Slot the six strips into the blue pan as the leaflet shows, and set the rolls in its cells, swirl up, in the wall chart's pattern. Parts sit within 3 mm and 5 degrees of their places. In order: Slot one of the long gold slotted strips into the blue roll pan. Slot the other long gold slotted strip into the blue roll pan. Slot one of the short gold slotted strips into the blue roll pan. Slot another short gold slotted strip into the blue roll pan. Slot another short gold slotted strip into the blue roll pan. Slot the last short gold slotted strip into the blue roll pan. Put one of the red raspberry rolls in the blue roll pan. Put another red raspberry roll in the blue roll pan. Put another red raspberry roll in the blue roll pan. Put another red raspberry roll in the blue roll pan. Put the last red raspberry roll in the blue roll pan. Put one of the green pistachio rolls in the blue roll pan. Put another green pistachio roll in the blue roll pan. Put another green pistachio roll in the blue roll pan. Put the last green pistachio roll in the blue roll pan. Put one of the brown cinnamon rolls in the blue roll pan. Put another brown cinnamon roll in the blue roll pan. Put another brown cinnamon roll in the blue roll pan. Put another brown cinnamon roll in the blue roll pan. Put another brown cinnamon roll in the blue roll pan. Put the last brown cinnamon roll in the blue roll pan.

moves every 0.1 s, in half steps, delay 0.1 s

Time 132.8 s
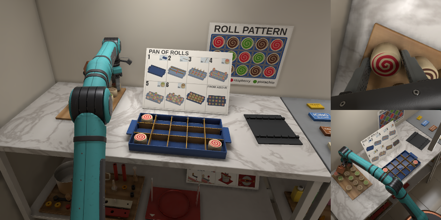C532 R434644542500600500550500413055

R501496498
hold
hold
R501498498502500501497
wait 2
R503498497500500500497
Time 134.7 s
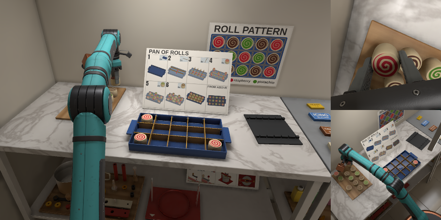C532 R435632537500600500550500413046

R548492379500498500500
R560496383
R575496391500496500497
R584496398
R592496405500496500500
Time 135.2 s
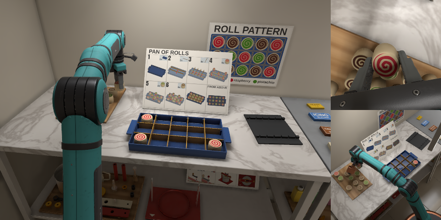C532 R446629512500600501551500414044

R599496411500496500500
R604496418498496499500
R609496424498496499500
R613496430498496499500
R616496435500496500500
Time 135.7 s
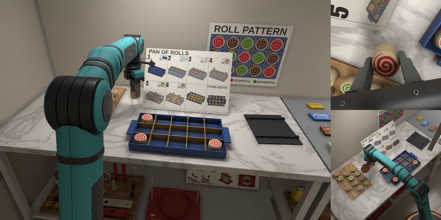C532 R469628492500600501554500416043

R618496439500496500500
R620498443498496499500
R620498446498496499500
R620496446498496499500
R620496446
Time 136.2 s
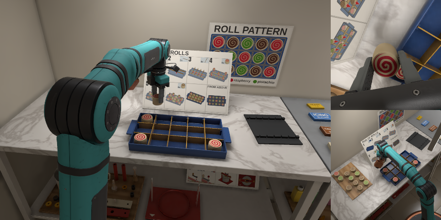C532 R496629479499600500557501418043

R621496447500496497500
R621496447500496497500
R621496447500496497500
R620496446498496499500
R620496446498496499500
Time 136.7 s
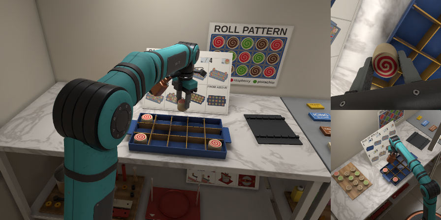C532 R524629468500600500560500420043

R619498447500496500500
R614502449501496498500
R590520460
R560534474500498497500
R527530489
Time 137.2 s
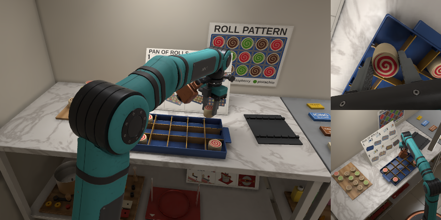C532 R551630457499600501562501422043

hold
R500498497
hold
hold
hold
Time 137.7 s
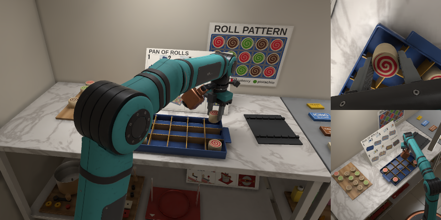C532 R555634455500600500563500422043

hold
R496496499
R494496501
hold
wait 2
R497516497
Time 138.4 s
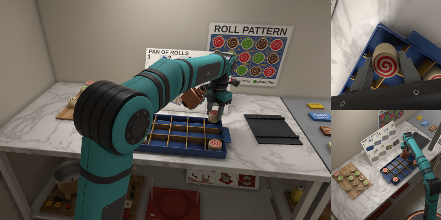C532 R554634456500600500563500422043

R497538497
R497554497
R498552499
R498538499
R498526499
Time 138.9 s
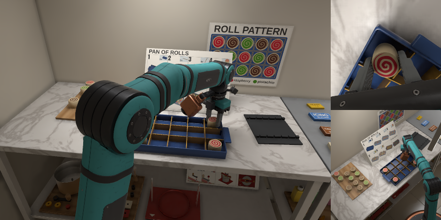C532 R554643456500600500563500422043

hold
hold
hold
R498498499500500500512
R498496499
hold
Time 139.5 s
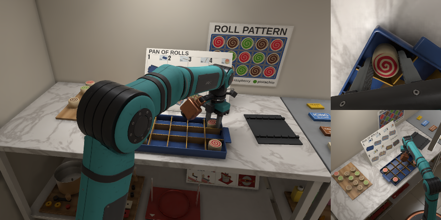C532 R554646456500600500563500422044

R498490499
R497464497
R493434499
R471416507
R443420518500502500500
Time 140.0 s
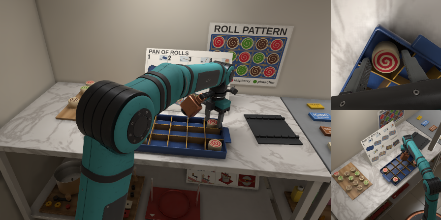C532 R554641456500600500563500422055

R411446530
R390476536500502500500
R378496542500502500500
R375502542500504500500
R375500542
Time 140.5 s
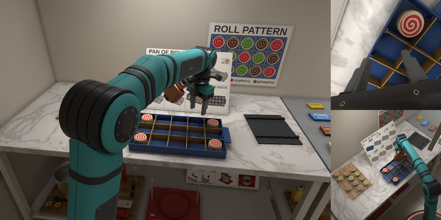C532 R535631462500600500561500421055

R373500543502504501500
R375500547
R376502550502504501500
R379502553
R377502554500504500500
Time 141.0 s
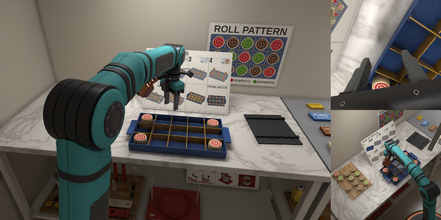C532 R506631472501600500559500419055

R380502557
R381502560502502501500
R384502562500502503500
R384502565500504503500
R386500566
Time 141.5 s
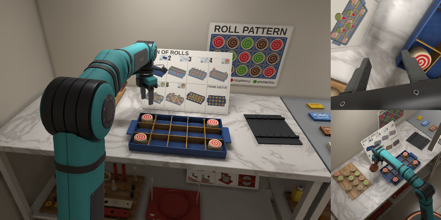C532 R479632485501600500557499418055

R386502569502502501500
R389500572502502501500
R392502574502504501500
R394502576
R395502577502502501500
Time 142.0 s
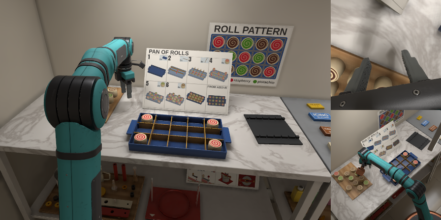C532 R453633501501600500555499416055

R397502581502502501500
R398502582
R400502583502504501500
R402500585
R402500585500504500500
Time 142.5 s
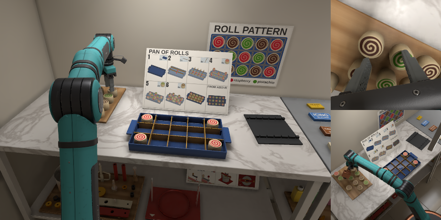C532 R429634519500600500553500415055

R402500585
R402502585500502500500
R404502582502502501500
R417502572
R433500556502502501500
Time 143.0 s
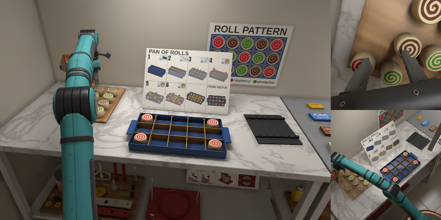C532 R405634538501600500551499414055

R462498533
hold
hold
hold
hold
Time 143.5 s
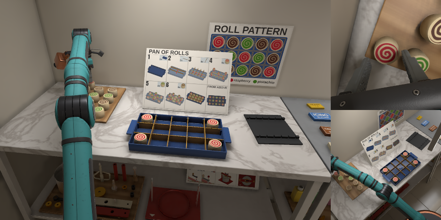C532 R396635546500600500550500413055

hold
hold
R504496498
R507496498
hold
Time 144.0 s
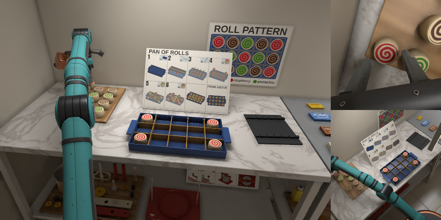C532 R396635546500600500550500413055

hold
hold
R501516496
R503536497
R503548497
R501544498
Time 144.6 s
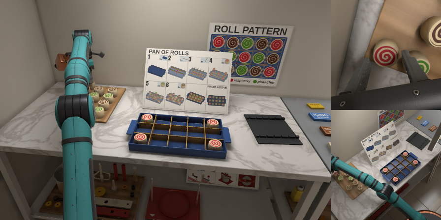C532 R397638546500600500550500413055

R503526497
hold
R503498497
hold
hold
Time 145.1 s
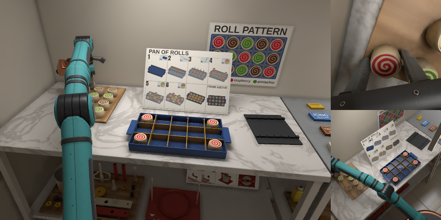C532 R397644546500600500550500413055

hold
R501496498500500500497
R501498498
hold
R501498496500500500497
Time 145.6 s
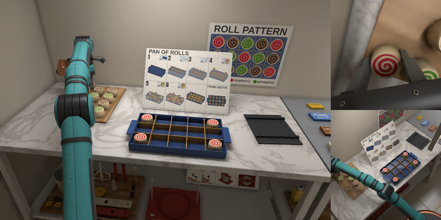C532 R397644546500600500550500413052

hold
R503496497500500500497
hold
hold
hold
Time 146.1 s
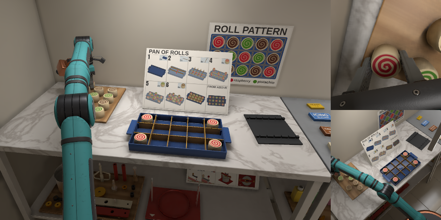C532 R397644546500600500550500413048

R501492498500500500497
R500464497
R504434495
R519414480
R542418462502498501497
R567442438
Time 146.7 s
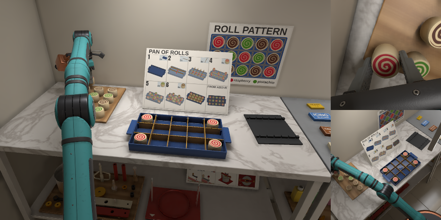C532 R398635545500600500550500413046

R584468424500496500500
R593490416
R594498414500496500497
R593496413
R595496413500496500500
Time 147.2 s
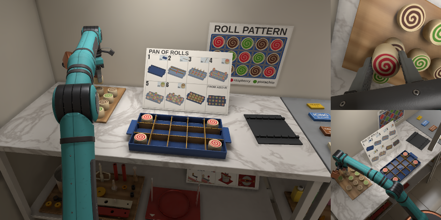C532 R416629530500600500552500415044

R594496414
R596496416500496500500
R594494414
R595494413500496500500
R595496413
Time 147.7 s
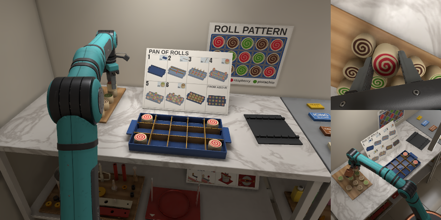C532 R437628511500600501554501416043

R593496413498496499497
R593496413
R594496414498496499500
R594496414
R593496416500496500500
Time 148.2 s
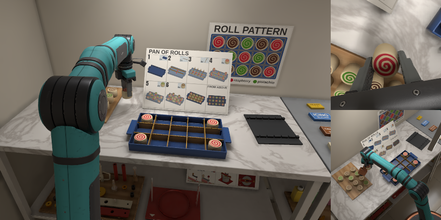C532 R459628492500600500557500418043

R591496415
R593496413500496500500
R593498413
R594498414498496499500
R593496416
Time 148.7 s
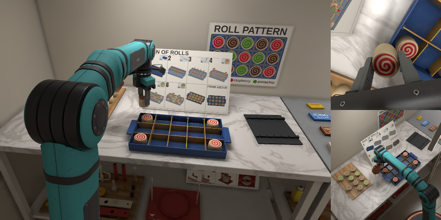C532 R481628473499600501559501419042

R593496416500496497500
R591496415
R591496415498496499500
R591498415
R587504419498498499500
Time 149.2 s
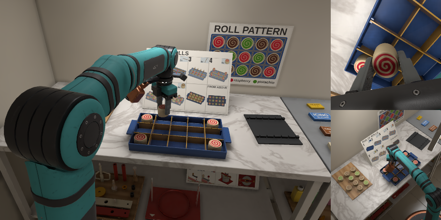C532 R503628454500600501562501421042

R568520437
R544534459500498497500
R520530482
hold
hold
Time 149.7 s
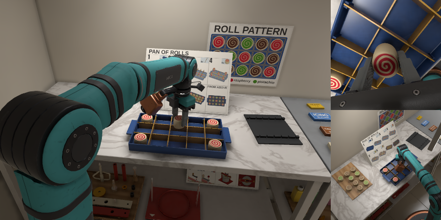C532 R517634442500600500563500422042

R497496497
hold
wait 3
R496498499
hold
hold
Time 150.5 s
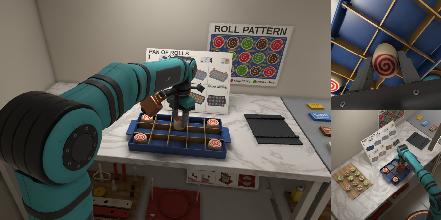C532 R517634442500600500563500422042

hold
R497516497
R497536497
R498552499
R498552499
R498540499
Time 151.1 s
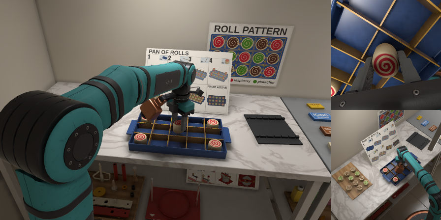C532 R517640442500600500563500422042

R497526497
R498510499
R498502499
hold
hold
R498498499500500500513
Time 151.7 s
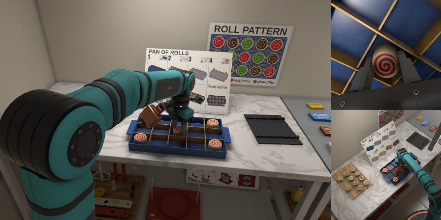C532 R517646442500600500563500422042

R498496499
hold
R497490497
R497464497
R494434501
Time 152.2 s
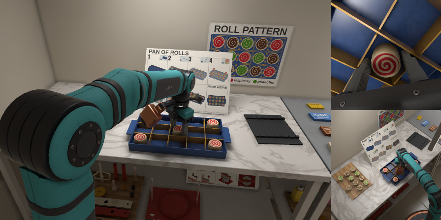C532 R517645442500600500563500422055

R476416517
R451422535
R423450556
R404478569
R392498577
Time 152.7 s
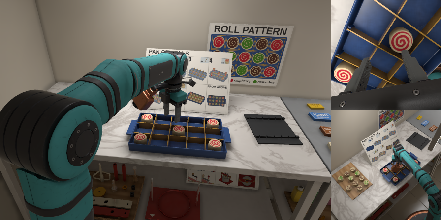C532 R507631449501600500563500422055

R391502579
R391502579
R391502579
R391504579
R391504579
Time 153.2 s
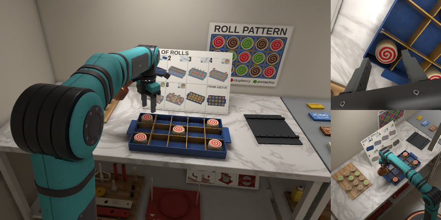C532 R482631466501600500563499422055

R391504579
R391502579
R391504579
R393502580
R393504580
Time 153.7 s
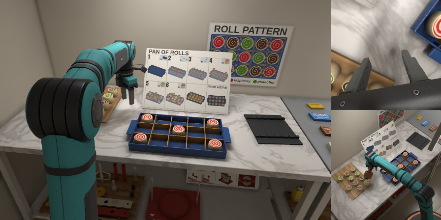C532 R457632484501600500563499422055

R393504580
R393504580
R393502580
R393502580
R392502577
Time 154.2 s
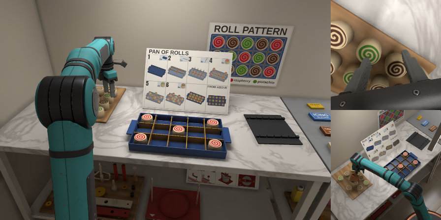C532 R432633502501600500563499422055

R394502578
R394502578
R394504578
R396504575
R410502565
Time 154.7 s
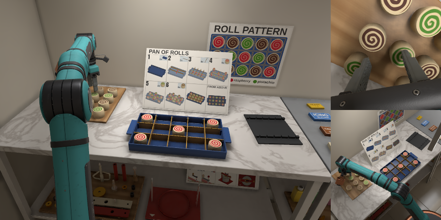C532 R407634520501600500563499422055

R428500552
R459498531
hold
R499496502
hold
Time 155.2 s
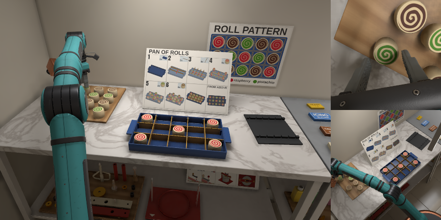C532 R394635529501600500563499422055

hold
hold
hold
R503496497
R505496497
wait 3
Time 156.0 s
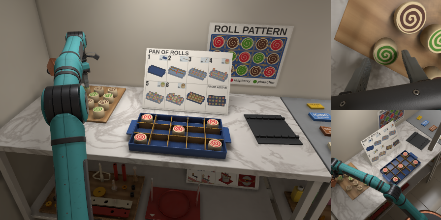C532 R395635529500600500563500422055

R501516498
R501534498
R501546498
R501542496
R501526496
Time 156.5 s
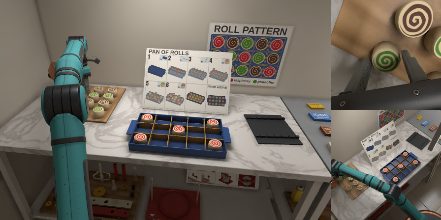C532 R395641529501600500563500422055

hold
hold
hold
R501498498500500500497
hold
R501500498
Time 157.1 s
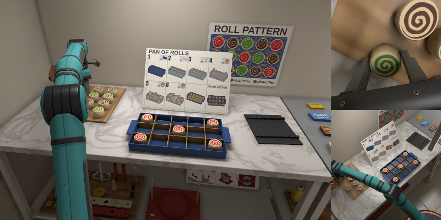C532 R395644529501600500563500422052

R501498498502500501497
hold
R503496497500500500497
hold
hold
hold
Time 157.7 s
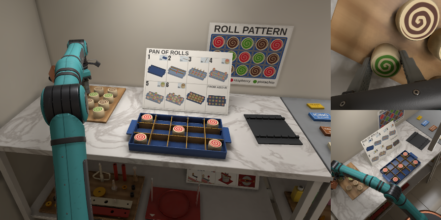C532 R395644529501600500563500422049

R501492498500500500497
R501464498
R505432497
R527412483
R554418466502500501497
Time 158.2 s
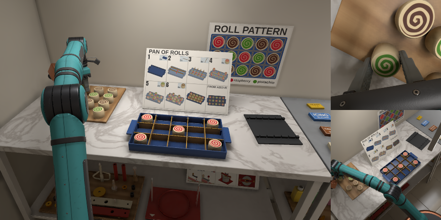C532 R395639529501600500563499422047

R583444449
R601472441
R612492434
R613498432498502499497
R613496432
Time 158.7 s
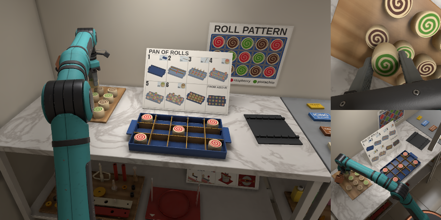C532 R413628519500600501563501422045

R613496432
R613496432500500500500
R614496431
R614496434
R613496432
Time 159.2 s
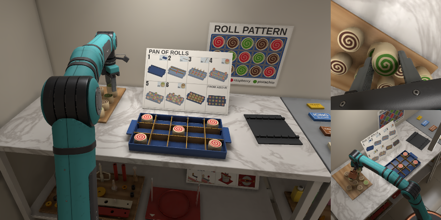C532 R439628504500600500563500422043

R613496432
R613496432500500500497
R613496432
R613496432
R613496432
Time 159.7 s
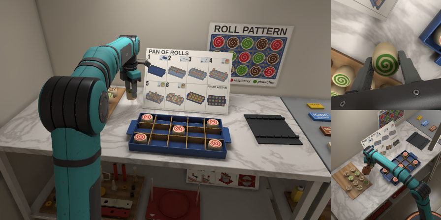C532 R465628490499600500563501422043

R613498432
R612496434
R610498433
R610496433
R611498431
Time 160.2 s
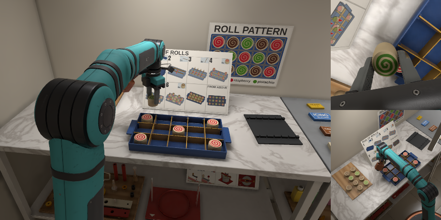C532 R491628475499600501563501422042

R612498434
R608502436
R582518451
R554534466
R524530483
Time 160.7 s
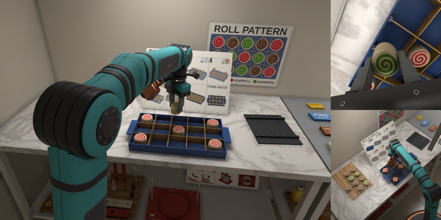C532 R516630461499600501563501422042

hold
hold
hold
hold
hold
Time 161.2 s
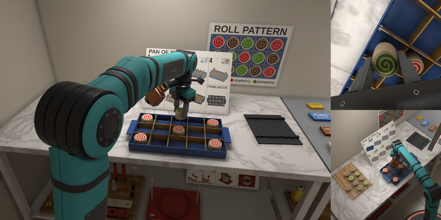C532 R519634459500600500562500422042

hold
R496498499
R494498501
hold
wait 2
R495516496
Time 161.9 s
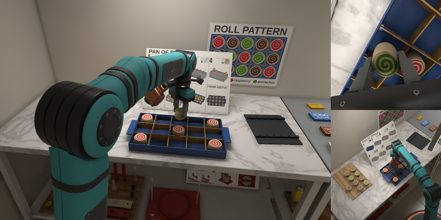C532 R519634460500600500562500422042

R494536495
R494552495
R497550497
R498540499
R498526499
